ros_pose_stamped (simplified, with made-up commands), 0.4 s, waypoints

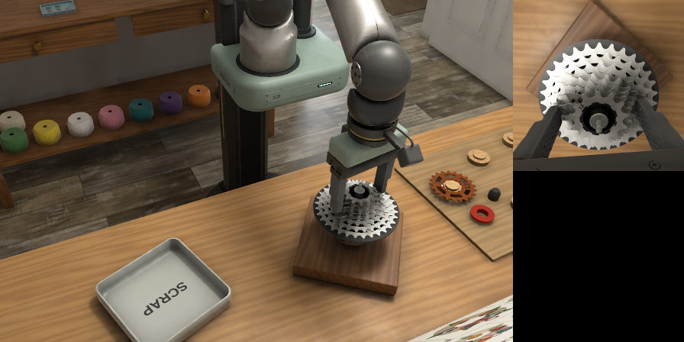R 645 -122 135, 0 0 -100, 10 -99 0, 77. Base. Camera 1123 -512 711, -68 30 -66, 41 91 0
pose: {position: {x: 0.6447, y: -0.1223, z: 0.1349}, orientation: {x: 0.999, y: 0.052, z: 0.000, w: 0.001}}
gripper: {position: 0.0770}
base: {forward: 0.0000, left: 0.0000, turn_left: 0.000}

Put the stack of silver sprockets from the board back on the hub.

pose: {position: {x: 0.6447, y: -0.1224, z: 0.1325}, orientation: {x: 0.999, y: 0.052, z: 0.000, w: -0.001}}
gripper: {position: 0.0670}
